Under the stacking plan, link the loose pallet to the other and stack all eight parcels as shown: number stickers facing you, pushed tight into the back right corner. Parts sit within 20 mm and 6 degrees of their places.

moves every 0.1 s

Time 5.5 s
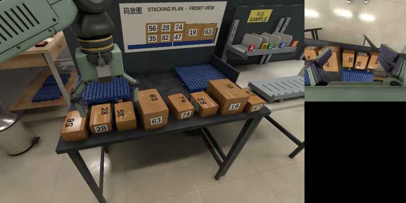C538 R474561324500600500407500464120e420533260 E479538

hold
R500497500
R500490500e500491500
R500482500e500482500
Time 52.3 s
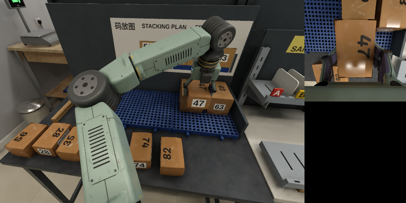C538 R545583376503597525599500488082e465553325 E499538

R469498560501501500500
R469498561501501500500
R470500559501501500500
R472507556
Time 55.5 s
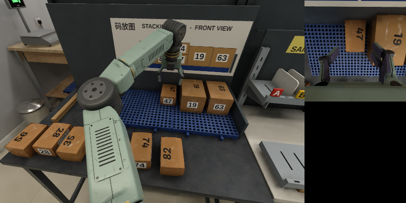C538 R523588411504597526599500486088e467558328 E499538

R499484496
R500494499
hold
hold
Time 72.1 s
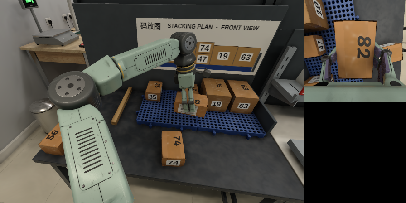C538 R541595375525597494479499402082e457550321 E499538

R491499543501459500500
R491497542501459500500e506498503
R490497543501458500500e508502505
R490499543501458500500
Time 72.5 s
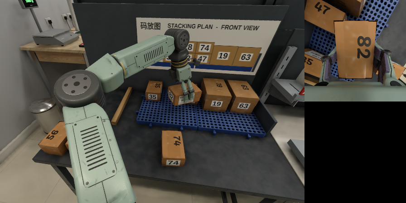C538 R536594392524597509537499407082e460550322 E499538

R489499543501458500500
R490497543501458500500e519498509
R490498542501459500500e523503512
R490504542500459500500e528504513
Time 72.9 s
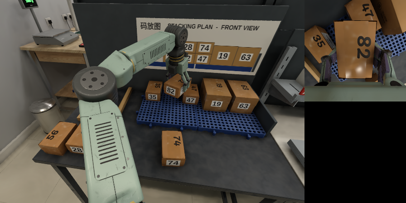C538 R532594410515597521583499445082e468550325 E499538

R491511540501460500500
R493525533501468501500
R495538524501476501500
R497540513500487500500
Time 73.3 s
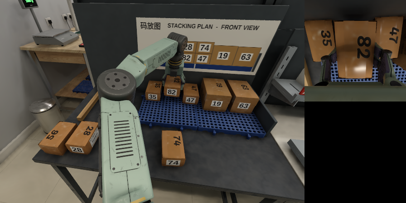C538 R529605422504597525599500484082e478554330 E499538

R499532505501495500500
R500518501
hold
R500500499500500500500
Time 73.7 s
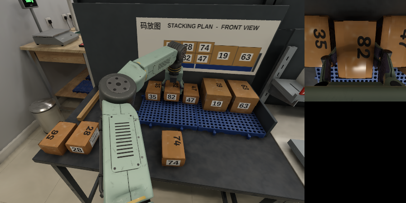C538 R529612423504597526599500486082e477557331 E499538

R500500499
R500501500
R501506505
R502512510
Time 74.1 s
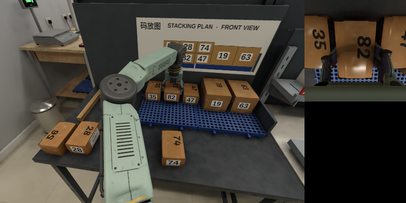C538 R529613424504597525599500486082e478558332 E499538

R502514510
R502511508500500500506
R500505504
hold
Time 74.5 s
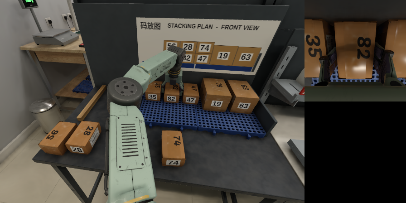C538 R529617427504597525599500486088e481561334 E499538

hold
hold
R500500500
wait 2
R500487498
R500473497
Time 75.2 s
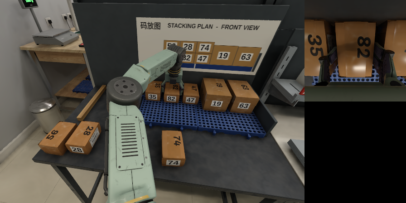C538 R529614426504597525599500486088e481561333 E499538

R500461496
R499458495
R499455495
R500453495
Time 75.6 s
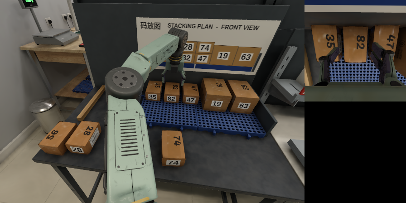C538 R529599425504597526599500486088e482553331 E499538

R500455495
R499456495
R498455492
R499456487
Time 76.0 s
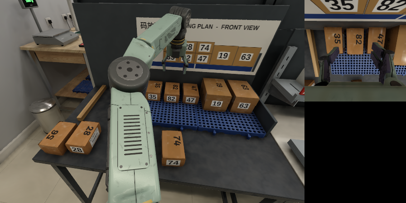C538 R529578422504597525599500486088e487545329 E499538

R498467476e485485490
R496481465500499500500e465494490
R494501455500498500500e448503487
R494517447500498500500e443512486
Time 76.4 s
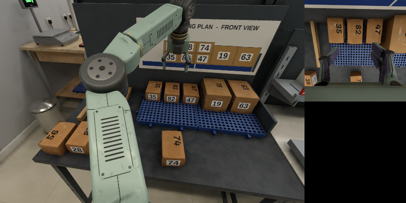C538 R527573407503596526599500488088e475542325 E499538

R494528441499498500500e443518484
R493530441499498500504e451516482
R494531440499498500500e456512479
R494532440499498500500
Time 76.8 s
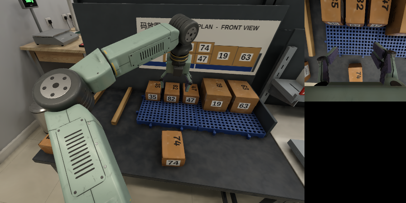C538 R525585383502596527600501490092e454547317 E499538

R494532440498498500500
R494531441498498499500
R495531440499498499500
R495532439499498500500
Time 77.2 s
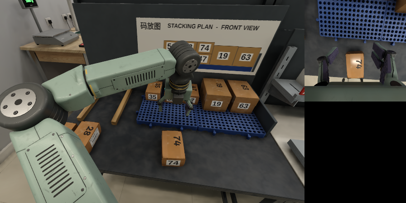C538 R522597359502596527600500493092e441550307 E499538

R495530443498498500500
R495528447498498499503
R496522459e486509487
R497516471e491508492
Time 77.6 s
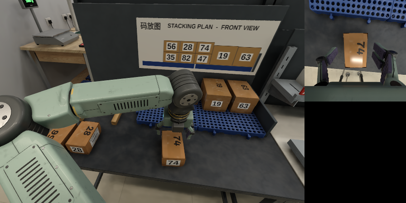C538 R521607340501596527600500495095e433553300 E499538

R499509485e496505497
R500503494e499501499
Re501500501
hold
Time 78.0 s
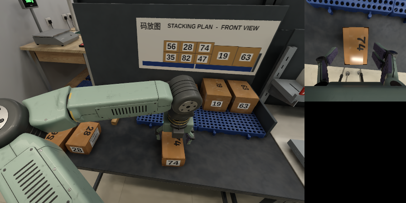C538 R520608337502597526600500495095e432554299 E499538

hold
hold
hold
R501511501
R501522501
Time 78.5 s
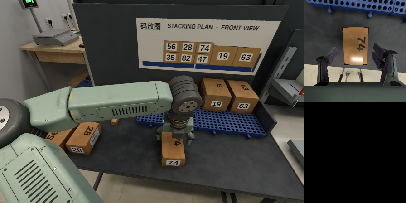C538 R520610337502597526600500495095e432555300 E499538

R501528501
R500527500
R500525500
R500522500
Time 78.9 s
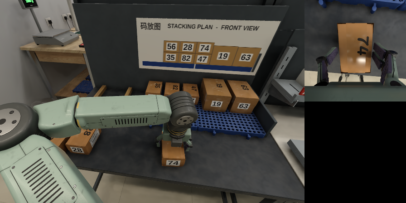C538 R521621337502597526600500495095e432559301 E499538

R500514500
hold
hold
R500499500500500500485
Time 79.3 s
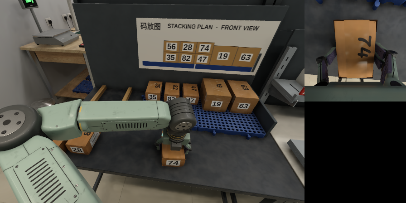C538 R521624337502597526600500495095e432560302 E499538

hold
hold
hold
hold
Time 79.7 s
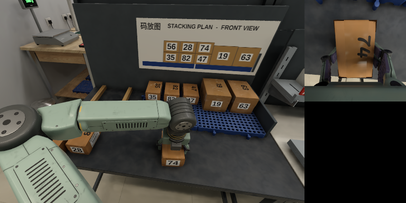C538 R521624337502597526600500495082e432560302 E499538

hold
hold
R500501500500499500497
hold
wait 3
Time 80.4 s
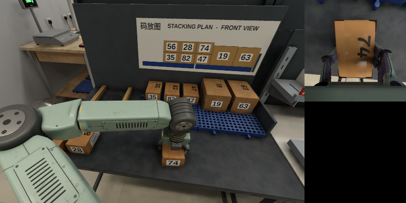C538 R521624337501597526600500496081e432560302 E499538

R500487501
R501472503
R504458510
R508455519500501501500
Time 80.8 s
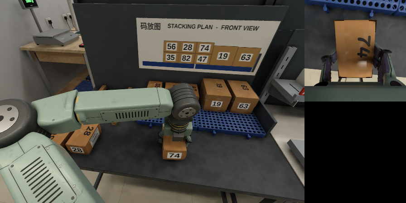C538 R522612340501597526600500496081e433556301 E499538

R515459535500502500500
R520470547500502500500e527492525
R524479557500502500500
R526485562
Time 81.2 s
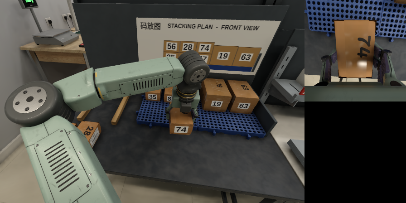C538 R530600360502597525600500493081e443551310 E499538

R526489563501502500500
R526489564502502500500
R526489565502503500500
R527489565
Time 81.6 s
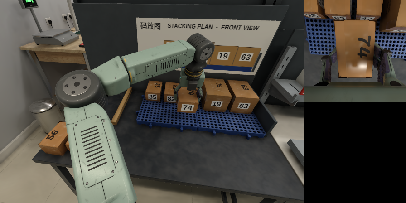C538 R541596386503597525599500490081e460551322 E499538

R527489565501502500500
R526491564501502500500
R525495561502502500500
R522502554502502500500
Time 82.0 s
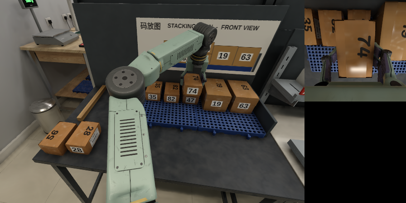C538 R551593410504597524599500487081e484552332 E499538

R515510539
R509517524
R503514511
hold
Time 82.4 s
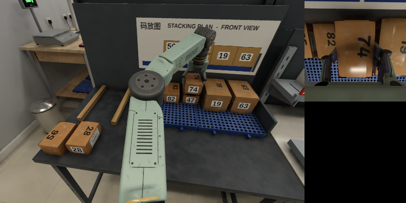C538 R554597419504597525599500486081e497557334 E499538

hold
hold
R501506505
R502512510
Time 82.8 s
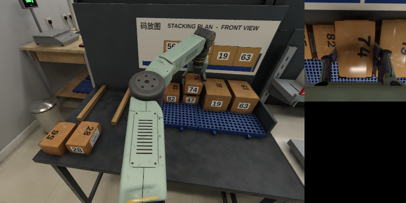C538 R554599421504597526599500486081e498557335 E499538

R502515511
R501512507500501500506
R500506503
R500502501
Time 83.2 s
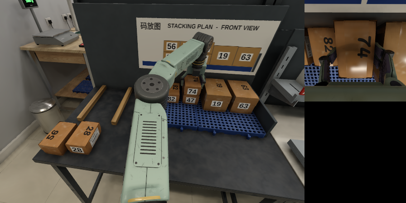C538 R555603423504597525599500485088e501560335 E499538

hold
hold
hold
R500494500499499501500
R500489500497500501500
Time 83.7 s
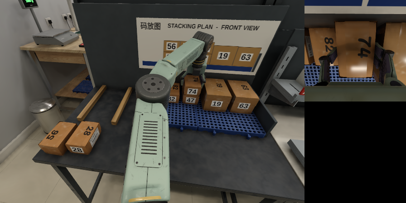C538 R555602423503597525599500486088e501560335 E499538

R501487500496500500500
R500487499497500500500
R500481496498500500500
R498471493
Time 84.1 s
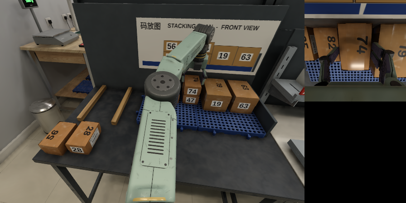C538 R555596423503598521599500486088e508557334 E499538

R493461488
R486458483
R473466477
R460479472
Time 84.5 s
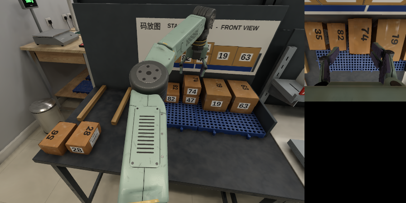C538 R547580415503598521599500486088e499549332 E499538

R448497470500500500500
R441508468e419502482
R439515468500499500500e423508477
R439517468500499500500
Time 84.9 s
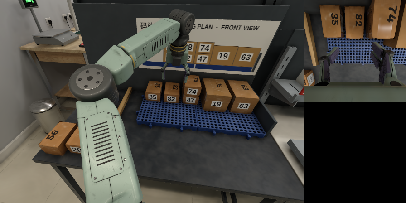C538 R524583402503597523599500486088e468548325 E499538

R440517468
R439517468
R440516468499500500500
R439517468500500500500
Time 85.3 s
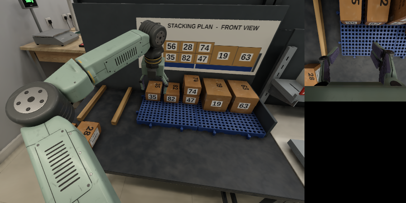C538 R500589388503597523599501486088e443552310 E499538

R439517468
R439517468
R439517468
R439516468500500500500
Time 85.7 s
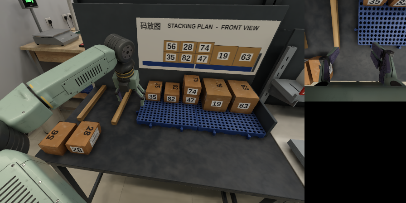C538 R475596375503597524599500486088e425558291 E499538

R440516468e470522449
R440516469
R440517469500499500500
R439516468
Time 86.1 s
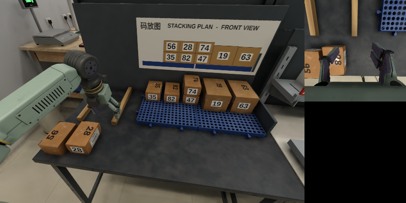C538 R450602362503597525599500487088e414566269 E499538

R443515469500500500500
R446514472500500500500
R457512477
R471508484
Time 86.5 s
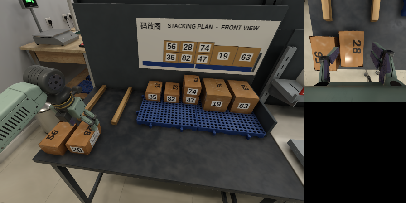C538 R432607352504597526599500487088e411573252 E499538

R485504492
hold
hold
hold
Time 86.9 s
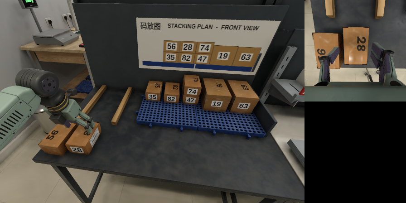C538 R428608350503597525599500487088e411574249 E499538

R500500500
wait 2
R501509501
R502518501
R501521501
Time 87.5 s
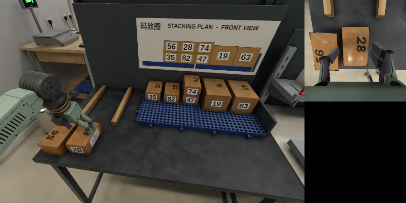C538 R428612350503597525599500487088e411576249 E499538

R500517500
R500515500
R500514500
R500514500
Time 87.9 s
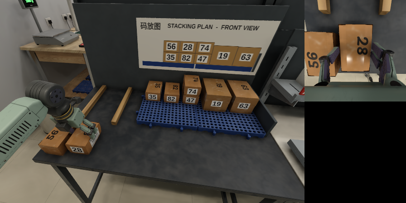C538 R428618351503597525599500487087e410579248 E499538

R500512499
R500508500
hold
hold
